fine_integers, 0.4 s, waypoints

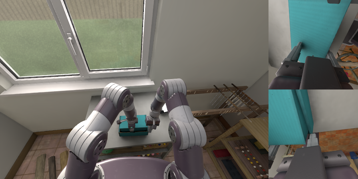R 364 -120 96, -27 12 -96, 4 -99 -14, 0. L 409 20 100, 20 2 -98, -98 -5 -20, 77. Base. Camera 24 0 853, 72 0 -69, 0 -100 0
36355,-11963,9645,-29819,-912,4040,0,40887,2005,9951,-21602,20557,-2070,7727,0,0,0

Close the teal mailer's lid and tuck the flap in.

36069,-13136,10136,-29792,-849,3372,3286,40378,2111,10059,-22106,21046,-1053,9310,-11,-17,-2
